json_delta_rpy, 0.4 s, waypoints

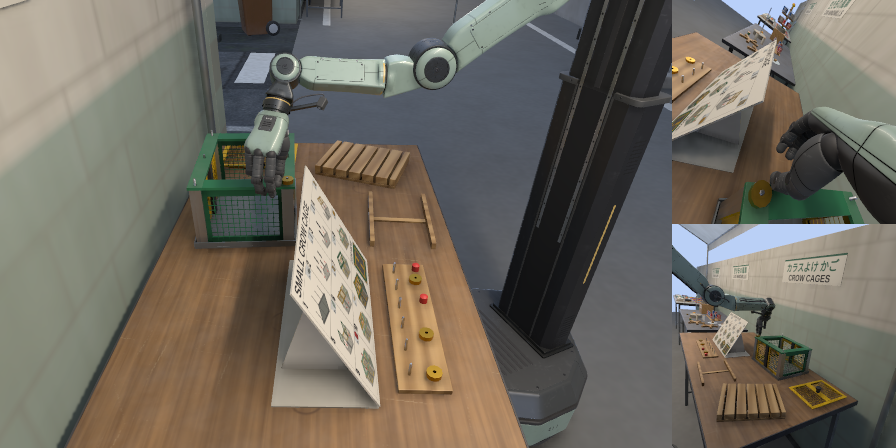R 776 -115 196, 3 4 -100, 67 74 5, 31, tips 20 33 148, 31 84 150, 8 84 150, -13 48 80. Base. Camera 1058 838 737, -36 -76 -55, -91 41 3

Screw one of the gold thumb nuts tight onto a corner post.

{"arm": {"position": {"x": -35.5, "y": -29.1, "z": 2.1}, "rotation": {"roll": -0.1, "pitch": -0.4, "yaw": 0.0}, "grip": 0.31, "thumb": {"thumb_x": -0.4, "thumb_y": -4.3, "thumb_z": 0.0}, "index": {"index_x": -0.4, "index_y": 0.7, "index_z": 0.2}, "ring": {"ring_x": 0.0, "ring_y": 0.0, "ring_z": 0.1}}, "base": {"forward": -0.1, "left": 0.0, "turn_left": 0.0}}
